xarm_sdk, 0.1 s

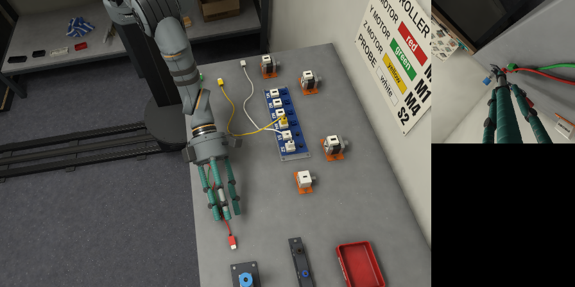R 845 200 48, 92 11 -38, -38 -4 -92, 45. Camera 1068 222 774, -51 -3 -86, 13 99 -11
arm.set_servo_cartesian([845.4, 200.2, 47.7, -112.5, 0.2, -83.3])
arm.set_gripper_position(298)

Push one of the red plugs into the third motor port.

arm.set_servo_cartesian([858.2, 199.3, 43.7, -112.5, 0.2, -82.8])
arm.set_gripper_position(192)
